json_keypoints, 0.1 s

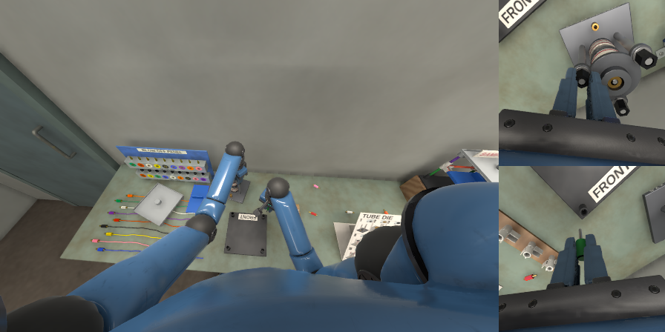R 376 -156 175, 9 2 -100, 73 68 8, 13. L 554 -41 173, 0 0 -100, 86 51 0, 17. Base. Camera 103 -14 901, 58 -11 -81, -19 -98 0
{"right": {"points": [365.1, -158.8, 294.9, 364.4, -167.6, 174.2, 388.0, -145.4, 176.8]}, "left": {"points": [553.8, -40.8, 292.9, 569.7, -31.6, 172.8, 537.7, -50.7, 172.9]}, "base": [0.0, 0.0, 0.000]}

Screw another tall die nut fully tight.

{"right": {"points": [364.8, -158.2, 295.2, 368.6, -162.8, 174.9, 383.1, -149.2, 176.5]}, "left": {"points": [552.6, -40.5, 292.6, 565.5, -37.1, 172.6, 540.0, -42.7, 172.5]}}
